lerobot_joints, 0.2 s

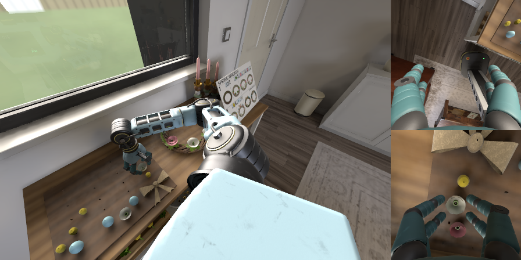R joints 47 60 -59 111 -111 90 141, 429 -266 39, 0 -1 -100, 10 99 -1, 37, tips 19 -27 131, 19 27 131, -19 27 131, -19 -27 131. L joints 119 81 -92 126 -70 108 -42, 346 306 282, 0 0 -100, 0 -100 0, 112, tips 19 66 131, 19 -66 131, -19 -66 131, -19 66 131. Torso joints 698. Base. Head -67 45. Camera 85 -75 581, 27 -65 -71, -92 -39 0
{"right_j1.pos": 47.0, "right_j2.pos": 60.2, "right_j3.pos": -58.9, "right_j4.pos": 111.1, "right_j5.pos": -111.4, "right_j6.pos": 90.4, "right_j7.pos": 141.1, "right_grip.pos": 33, "right_thumb_x.pos": 18.5, "right_thumb_y.pos": -26.8, "right_thumb_z.pos": 131.1, "right_index_x.pos": 18.6, "right_index_y.pos": 26.7, "right_index_z.pos": 131.3, "right_middle_x.pos": -18.6, "right_middle_y.pos": 27.3, "right_middle_z.pos": 130.8, "right_ring_x.pos": -18.6, "right_ring_y.pos": -27.5, "right_ring_z.pos": 130.8, "left_j1.pos": 118.8, "left_j2.pos": 80.9, "left_j3.pos": -92.3, "left_j4.pos": 126.2, "left_j5.pos": -70.2, "left_j6.pos": 108.1, "left_j7.pos": -41.6, "left_grip.pos": 100, "left_thumb_x.pos": 18.6, "left_thumb_y.pos": 66.1, "left_thumb_z.pos": 131.0, "left_index_x.pos": 18.6, "left_index_y.pos": -66.1, "left_index_z.pos": 131.0, "left_middle_x.pos": -18.6, "left_middle_y.pos": -66.1, "left_middle_z.pos": 131.0, "left_ring_x.pos": -18.6, "left_ring_y.pos": 66.1, "left_ring_z.pos": 131.0, "t1.pos": 698.2, "forward.pos": 0.0, "left.pos": 0.0, "turn_left.pos": 0.0, "pan.pos": -66.9, "tilt.pos": 45.3}

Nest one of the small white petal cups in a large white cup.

{"right_j1.pos": 46.1, "right_j2.pos": 60.2, "right_j3.pos": -59.2, "right_j4.pos": 110.7, "right_j5.pos": -112.2, "right_j6.pos": 88.9, "right_j7.pos": 140.9, "right_grip.pos": 33, "right_thumb_x.pos": 18.5, "right_thumb_y.pos": -26.8, "right_thumb_z.pos": 131.1, "right_index_x.pos": 18.6, "right_index_y.pos": 26.7, "right_index_z.pos": 131.4, "right_middle_x.pos": -18.6, "right_middle_y.pos": 27.6, "right_middle_z.pos": 130.7, "right_ring_x.pos": -18.6, "right_ring_y.pos": -27.8, "right_ring_z.pos": 130.7, "left_j1.pos": 118.8, "left_j2.pos": 80.9, "left_j3.pos": -92.3, "left_j4.pos": 126.2, "left_j5.pos": -70.2, "left_j6.pos": 108.1, "left_j7.pos": -41.6, "left_grip.pos": 100, "left_thumb_x.pos": 18.6, "left_thumb_y.pos": 66.1, "left_thumb_z.pos": 131.0, "left_index_x.pos": 18.6, "left_index_y.pos": -66.1, "left_index_z.pos": 131.0, "left_middle_x.pos": -18.6, "left_middle_y.pos": -66.1, "left_middle_z.pos": 131.0, "left_ring_x.pos": -18.6, "left_ring_y.pos": 66.1, "left_ring_z.pos": 131.0, "t1.pos": 698.2, "forward.pos": 0.0, "left.pos": -0.1, "turn_left.pos": 0.0, "pan.pos": -66.9, "tilt.pos": 45.2}
